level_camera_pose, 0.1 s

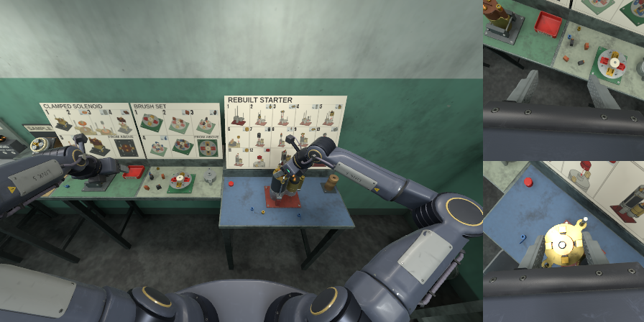R 168 558 495, -36 86 37, 71 0 70, 55. L -471 489 428, -14 82 56, 97 0 25, 76. Base. Head 0 45. Camera 749, 0 71 71, 100 0 0
R542640374464586537571500570055 L382622357486582556597500525076 B500500500 E500500

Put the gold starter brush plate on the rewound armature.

R542640374464586537571500570070
